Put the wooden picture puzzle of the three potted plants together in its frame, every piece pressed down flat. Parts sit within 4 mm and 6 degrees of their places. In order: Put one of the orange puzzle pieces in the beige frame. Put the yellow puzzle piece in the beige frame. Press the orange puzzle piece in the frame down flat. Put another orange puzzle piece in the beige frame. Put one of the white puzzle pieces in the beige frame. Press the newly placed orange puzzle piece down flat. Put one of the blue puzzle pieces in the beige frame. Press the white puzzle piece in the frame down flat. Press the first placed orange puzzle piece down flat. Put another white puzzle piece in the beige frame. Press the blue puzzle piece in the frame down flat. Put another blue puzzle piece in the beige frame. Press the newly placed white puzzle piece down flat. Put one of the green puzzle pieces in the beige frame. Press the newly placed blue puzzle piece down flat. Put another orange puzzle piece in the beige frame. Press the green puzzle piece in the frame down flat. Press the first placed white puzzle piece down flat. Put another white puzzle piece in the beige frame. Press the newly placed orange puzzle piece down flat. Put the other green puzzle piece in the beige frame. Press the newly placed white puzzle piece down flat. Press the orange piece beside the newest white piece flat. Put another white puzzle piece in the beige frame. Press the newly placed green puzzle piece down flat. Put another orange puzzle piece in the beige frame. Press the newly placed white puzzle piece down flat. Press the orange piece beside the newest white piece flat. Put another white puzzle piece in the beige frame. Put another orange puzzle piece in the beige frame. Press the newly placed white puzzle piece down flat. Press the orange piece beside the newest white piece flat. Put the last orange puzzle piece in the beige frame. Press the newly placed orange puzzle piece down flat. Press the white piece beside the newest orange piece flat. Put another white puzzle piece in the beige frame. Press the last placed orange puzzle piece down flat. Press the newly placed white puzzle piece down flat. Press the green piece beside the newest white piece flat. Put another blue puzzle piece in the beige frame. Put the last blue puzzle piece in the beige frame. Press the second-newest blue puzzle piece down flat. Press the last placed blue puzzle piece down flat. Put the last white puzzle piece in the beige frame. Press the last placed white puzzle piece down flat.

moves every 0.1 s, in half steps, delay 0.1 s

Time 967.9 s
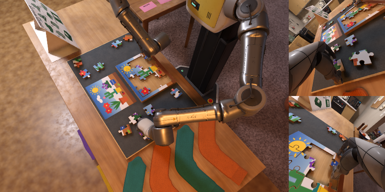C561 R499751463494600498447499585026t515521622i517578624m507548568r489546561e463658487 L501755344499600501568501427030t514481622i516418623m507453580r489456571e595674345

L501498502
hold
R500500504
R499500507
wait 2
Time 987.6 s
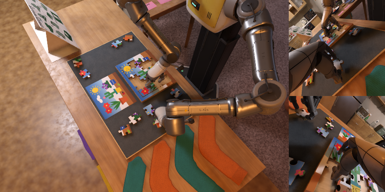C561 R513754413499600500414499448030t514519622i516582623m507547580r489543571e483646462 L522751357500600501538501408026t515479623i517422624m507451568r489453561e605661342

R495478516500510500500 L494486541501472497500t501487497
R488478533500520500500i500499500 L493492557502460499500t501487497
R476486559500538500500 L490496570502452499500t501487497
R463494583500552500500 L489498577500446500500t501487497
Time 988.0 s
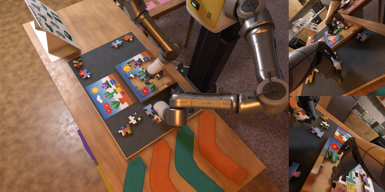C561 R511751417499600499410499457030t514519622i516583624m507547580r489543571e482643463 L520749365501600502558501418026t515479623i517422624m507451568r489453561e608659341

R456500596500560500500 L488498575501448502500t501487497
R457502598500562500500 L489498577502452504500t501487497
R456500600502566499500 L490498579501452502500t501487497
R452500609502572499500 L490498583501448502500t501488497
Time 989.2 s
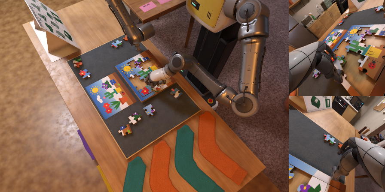C561 R481750483499600500451500587030t514519622i516583624m507547580r489543571e454652509 L512749413498600503598502519026t515478622i517422624m507451568r489453560e606702354

R451502612502570499500 L489500577497448499500t501488497
R459504592500558500500 L490498565496456500500t501488497
R471510568500544500500 L493502548497466499500t501488497
R483514542503528501500 L497504530497478499500t501488497
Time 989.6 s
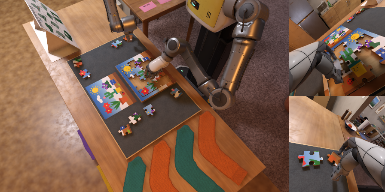C561 R471751504500600500495500600030t514519622i516583624m507547580r489543571e450651537 L510749427496600502586502551026t515478622i517422624m507451568r489453560e591719371

R493516521503516501500 L501508515497488499500t501488497
R499514507 L503510505t501488497
R503510501 L503508501t501488497
R502504499 Lt501488497
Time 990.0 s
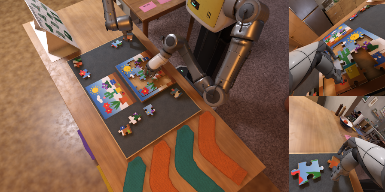C561 R469755508500600501505499600030t514519622i516583624m507547580r489543571e451653543 L509751430497600500582502557026t515479622i517422624m507451568r489453560e586724378

Re499498494 Lt501488497
Lt501488497
Lt501488497
Lt501488497
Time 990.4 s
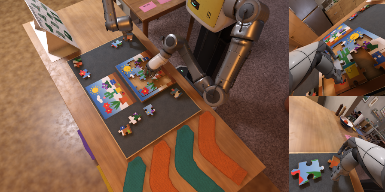C561 R469755508500600501505499600030t514519622i516583624m507547580r489543571e451653543 L509751430497600500582502557026t515479622i517422624m507451568r489453560e586724378

Lt501488497
R504498496 L503500496t501488497
Lt501488497
Lt501488497
Lt501487497
Lt501487497
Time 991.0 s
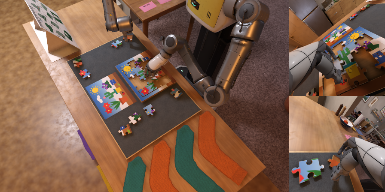C561 R469755507500600501505499600030t514519622i516583624m507547580r489543571e451653542 L509751430497600500582502557026t515479622i517422624m507451568r489453560e587724378

Lt501487497i502513495
R503504501 L504500500504500503500t501488497
R505510502 L504500500508500507500t501488497
R505512502 Lt501487498
R504510500 L503502501
R503506501 L503506501
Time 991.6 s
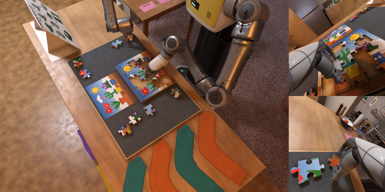C561 R470757508500600501505499600030t514519622i516583624m507547580r489543571e451655542 L510751430494600504582503557026t515479622i517422624m507451568r489453560e589725378

L503508501
L502508499e501496493
L502506499
hold
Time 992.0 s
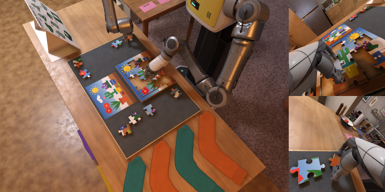C561 R470758508500600501505499600030t514519622i516583624m507547580r489543571e451655541 L510753430494600504582503557026t515479623i517422624m507451568r489453560e590725377

L503500501
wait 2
Rt500501500i500499500 Lt501489498i501510497
Rt501504500i501495500 Lt500496499i500504499
Lt500501500i500499500
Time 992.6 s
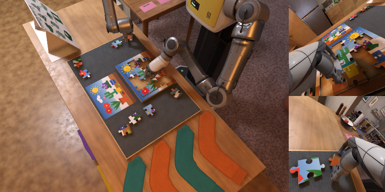C561 R470758508500600501505499600030t515519622i516583624m507547580r489543571e451655541 L510754430494600504582503557026t515479623i517422624m507451568r489453560e590725377

Ri501495500
Rt500499500i500498499 Lt500502500i500499500
Rt500503499i500495498m500500498r500500498 Lt499503501i499496500m500501504r500501503
R502500499m500500497r500500497 Lt500502500m500501506r500501506
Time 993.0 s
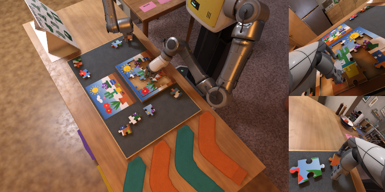C561 R470758508500600501505499600026t515521622i517578624m507547580r489543571e451655541 L510754430494600504582503557028t515480623i517421624m507451568r489453560e590725377

Rt501506499i501495499m500500496r500500497 Li500497500m500500506r500501506
Ri501494499m500500497r500500497 Lt500500499m500500506r500501506
R503496501t500507499i501493499m500500497r500500497 L504492500m500501506r500502505
R503494501t501508499i501492498m500500497r500501497 L510488502
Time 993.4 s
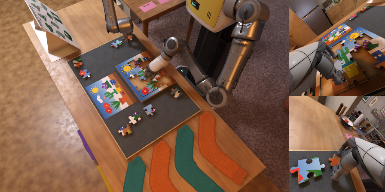C561 R470758508500600501505499600026t515521622i517578623m507547576r489544568e451655541 L510754430494600504582503557031t514482623i516417624m507452575r489455568e590725377

R502486499t501509499i501491498m500500497 L522488504496500496500
R502478499t501510498i502490497m500500497r500501498 L534494510491498491500m500500501
R503468501t501511498i502489497m500501497r500501498 L530504510493498490500
R503466501t501512497i502488496r500501498 L518512504
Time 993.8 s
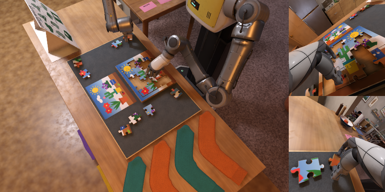C561 R470756508500600501505499600026t515521622i517578624m507547572r489545564e451654542 L513752430497600501582502558030t514482622i517417624m507453580r489457571e589725378

R502474499t501513497i501487496m500501498r500501498 L507514501
L504510500
L502506499
Rt501513498m500500499r500501499
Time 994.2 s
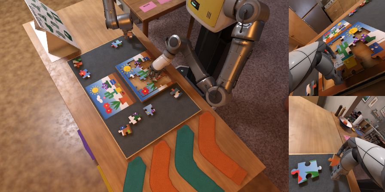C561 R470751508500600501505499600026t515521622i517578624m507548569r489546562e451651543 L516754431499600500581501558030t514482622i517417624m507453580r489457571e590726379

Rt501513498
Rt501513497m500500499 L503502501t500499500
hold
R510490488500504500500 L503494501
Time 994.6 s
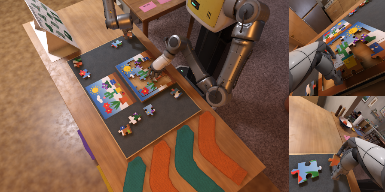C561 R470751508500600501505499600026t515521623i517578624m507548568r489547561e451651543 L516754431499600500581501558031t514482622i517417623m507453580r489457571e590726379

R522484473499510503500 L502486499i499500500
R539486449500518504500 L496480488500506500500e494480479
R554492428503524505500 L492480475500516500500
R564496410502530504500e502526410 L483486453500530500500
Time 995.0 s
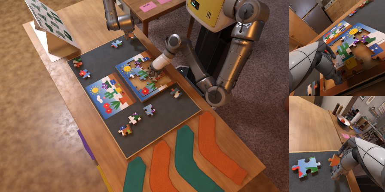C561 R474749502498600501512500599026t515521622i517578624m507548568r489547561e450652539 L515752431499600500582501557030t514481622i516417624m507453580r489457571e589725378

R571498400501532502500e506532410 L476494434500544500500i500500499
R573498396499534503500e512534411 L470498419500554500500i500500499
R574500398500534500500 L466496410501560502500i500500501
R573500401497534499500 L465496408503564501500i500500501
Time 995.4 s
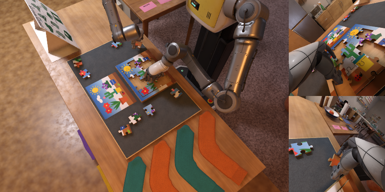C561 R487749483496600503533498594026t515521622i517578624m507548568r489547561e452658520 L510751418500600499595500532030t515481622i516417623m507453580r489457571e595712363

R573498401497534499500 L464496406503564501500
R572498399497534499500 L464496406503564501500
R572500399497534499500 L464496406503562501500e495382453
R570500402497534499500 L463496409504560503500e470376463
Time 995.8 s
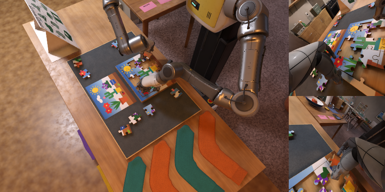C561 R502749462497600504555498584026t515521622i517578624m507548568r489547561e457665503 L503751400501600499599499487030t515481622i516417624m507453580r489457571e601689349

R568500408497532499500 L462496412504558503500e450376476
R562498415497530499500 L464494415501554502500e436388489
R556498420496528500500 L467492420498548501500e438436502
R553500427496526500500 L469494430498546501500e454498510
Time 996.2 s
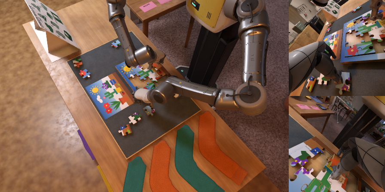C561 R516749443498600505572498569026t515521622i517578624m507548568r489547561e464671489 L495752381500600500586500448030t515481622i516417624m507453580r489457571e593666344

R549500433497524499500 L473498442502544499500e463538516
R543500443497520499500 L478504453502538499500
R528504462497514499500 L486510467500526500500
R516506479497510499500 L492516484500516500500
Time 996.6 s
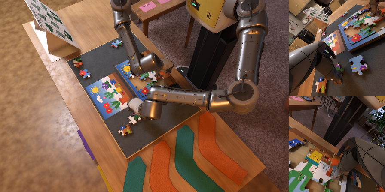C561 R526749428499600505583498556026t515521622i517578624m507548568r489547561e471674480 L490752368499600501567501425030t515481622i516417624m507453580r489457571e586668346

R506508495 L497516495
R503506501 L500512500
R499504503498500501500
hold
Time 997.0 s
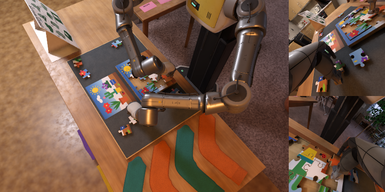C561 R528751425499600505585498552026t515521622i517578624m507548568r489547561e473676478 L489755366499600501561501421030t515481622i516417624m507453580r489457571e583672348

hold
hold
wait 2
R500500504 L500498504
R499500507 L499496507
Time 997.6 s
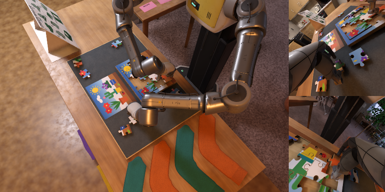C561 R528751425499600504585499552026t515521622i517578624m507548568r489547561e473676478 L489755365499600501561501421030t515481622i516417624m507453580r489457571e583672348

hold
hold
L501498502
hold
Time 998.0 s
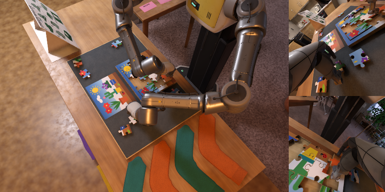C561 R527751426499600504585499552026t515521622i517578624m507548568r489547561e473676478 L488755366499600501561501421030t515481622i516417624m507453580r489457571e583672348

R503498501 L502502504
R503500501501500502500 L504508503499502498500
R503502501 L504514503
L502514504
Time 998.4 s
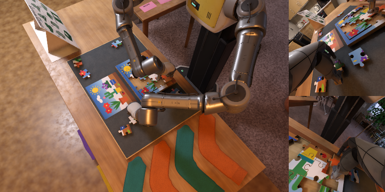C561 R528751425498600505585499552026t515521622i517578624m507548568r489547561e473676478 L489756366500600501561501421030t515481622i516417624m507453580r489457571e583673348

R502504504 L500508504
R502506504
R502510504 L501498502
R501512502
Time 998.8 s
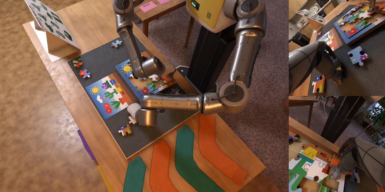C561 R528753425498600505585499552026t515521622i517578624m507548568r489547561e473676478 L489758366500600501561501420030t515481622i516417624m507453580r489457571e582674348

R501510502
hold
R500500504
hold
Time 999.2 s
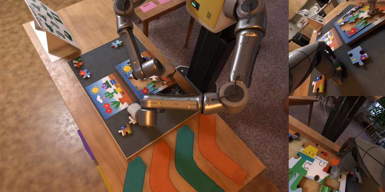C561 R528754425498600505585499552026t515521622i517578624m507548568r489547561e474678477 L489758366500600501561501420030t515481622i516417624m507453580r489457571e582674348

hold
Rt501507499i501493498 Lt500497500i500503500
Rt500499500i500499500 Lt501496500i501505500
Ri500501500
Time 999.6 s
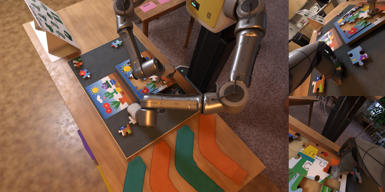C561 R528755425498600505585499552026t515521623i517578624m507548568r489547561e474678478 L489758366500600501561500420027t515480622i516419624m507453580r489457571e582674348

Rt500499500 Lt499502500i500501500
Rt500499500i500502500m500500501 Lt500498499i500505498m500500499
Rt499497501i499505500m500499506r500498505 Lt500497499m500500497r500499498
Rt500498500r500497507 Lt500495499i501505499r500500497
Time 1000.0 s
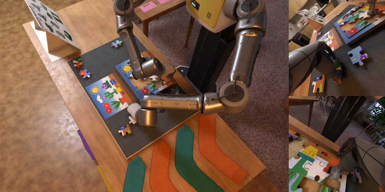C561 R528754426498600505585499552028t515520623i517579624m507548569r489547561e474678478 L489758366500600501561501420026t515480622i517422623m507453579r489457571e582674348

Rt500500499i500502499m500500507r500497507 Lt500494499i501506499m500500497r500500497
R501494502m500500506r500499505 L502496504t500493499m500500497r500500497
R497488499m500500505r500500503 L502494504t501492499i501507498m500500497r500499497
R489486492497500499500r500500502 L502488504t500491499i501509498m500500497r500499497
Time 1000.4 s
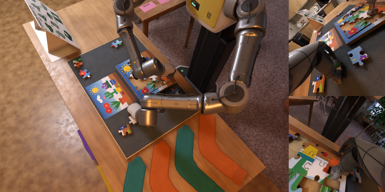C561 R528754425498600505585499552030t515519622i517582623m507547578r489543570e474678478 L489758366500600501561501420026t515479622i517422624m507453575r489456567e582674348

R479492481494500496500 L500480504t500491498i501510497m500500497
R478498478491500496500m500500501 L499472503t501490498r500499498
R485506487 L499464503t501488498i502511497m500499498r500499498
R494508496 L501468502t501488497i502512496m500499498r500499498
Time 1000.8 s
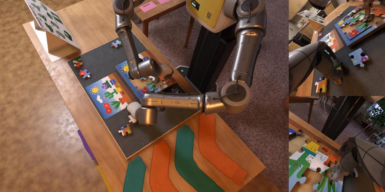C561 R524753421501600501585499552030t515519622i517582623m507547580r489543571e474677478 L489754366500600501561500420026t515479622i517422624m507453572r489455564e583672348

R500508500 L502480504t501487497i502513496m500499498r500499498
R501506502 Lt501487497m500499498r500499498
Lt501487498
Lt501487498m500500499
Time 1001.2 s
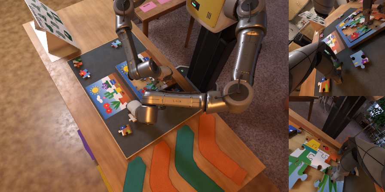C561 R524755421501600501585499552030t515519622i517582623m507547580r489543571e474678478 L489751366500600501561500420026t515479622i517422624m507451569r489453561e583670347

Ri500501501 Lt501487497m500500499
hold
R502496504
R502488504
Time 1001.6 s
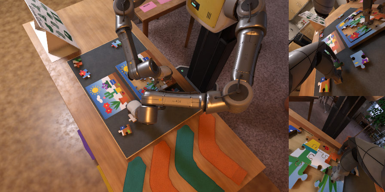C561 R524754421501600501585499552030t515519622i517582623m507547580r489543571e474678478 L489751366500600501561500420026t515479623i517422624m507451568r489453561e583670347

R493482504500494500500i499501501
R478478509500486500500
R455482513500470500500i500499500
R430490522498454501500
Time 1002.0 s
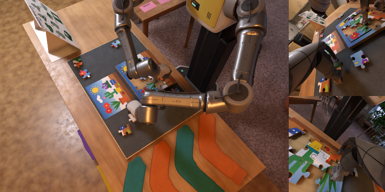C561 R521751422501600500581499558030t515519622i516583624m507547580r489543571e473676478 L489751366500600501561501420026t515479623i517422624m507451568r489453561e583670347

R410496525498440501500
R396498530501430502500
R390498531501426502500
R386498532501424502500
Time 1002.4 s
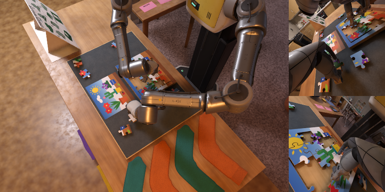C561 R502751426501600500549500587030t515519622i516582624m507547580r489543571e472671477 L489751366500600501561500420026t515479623i517422624m507451568r489453561e583670347

R386498531502424504500 L504494512500496500500e496492500
R386498531502424504500 L505486527500488500500
R386498532499422503500 L505484549501476497500
R385496533499422503500 L506492575501460497500
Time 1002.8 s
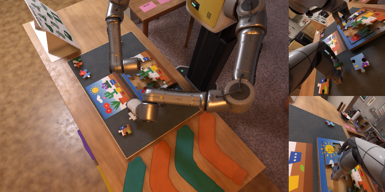C561 R479751432501600500499500600030t515519622i516582624m507547580r489543571e470663478 L489750369500600501565500424026t515479623i517422624m507451568r489453561e584668346

R391496532500426504500 L508496592501452497500
R400496528500432504500 L511498602502450499500e517518498
R404498528499436503500 L511498606503450501500e519564506
R400498528501432502500 L513502614501446502500e521610519
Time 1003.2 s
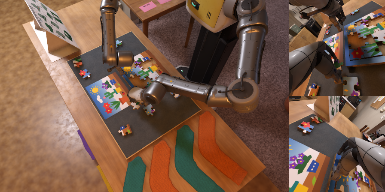C561 R457751437501600500450500587030t515519622i516582624m507547580r489543571e464654484 L490749387503600502586499449026t515479623i517422624m507451568r489453561e587665345

R392498530501428502500 L511502620501440502500e505626533
R386498532499424503500 L510500623499436503500
R383498534499424503500 L508498623499434503500
R385498533499424503500 L509500625499434503500
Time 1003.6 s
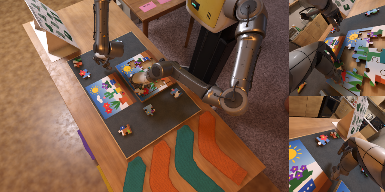C561 R435751443500600501414500552030t515519622i516582624m507547580r489543571e459647495 L493749410501600504599499488026t515479623i517422624m507451568r489453561e589687351

R386498532498424501500 L509500625498436501500
R386498532496424502500e478490581 L511500624497436499500
R391498532496426502500 L510500618497438499500
R406500527496436502500 L511500602497446499500e426566620
